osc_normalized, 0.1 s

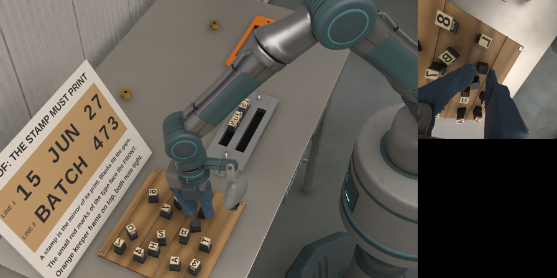R 519 195 46, -19 3 -98, -96 19 20, 24. Base. Camera 446 913 1129, 6 -65 -76, -100 -10 0

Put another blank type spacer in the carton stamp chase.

[0.006, 0.003, -0.017, 0.000, 0.000, 0.000, 0.46, 0.000, 0.000, 0.000]
